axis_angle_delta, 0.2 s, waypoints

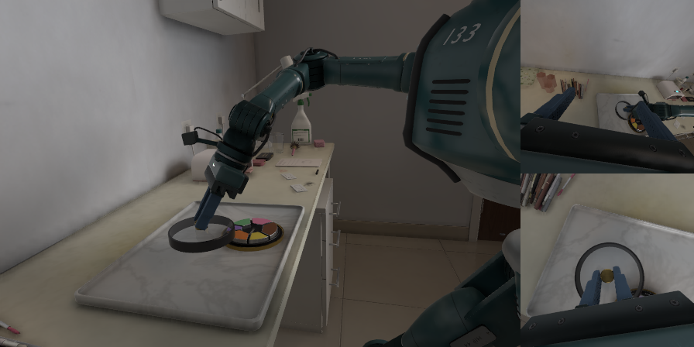R 514 -17 87, 45 24 -86, 50 -86 2, 22. L 381 234 423, 83 -29 -47, -29 -95 8, 110. Base. Camera 242 510 332, 26 -93 -27, -96 -26 -6

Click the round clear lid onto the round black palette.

right position: -3.4 -4.5 -0.1; rotation: -0.18 0.95 -0.25 0.3; gripper: 1.2
left position: 0.0 0.0 0.0; rotation: 0.55 -0.13 0.83 0.1
base: 0.0 0.0 0.0
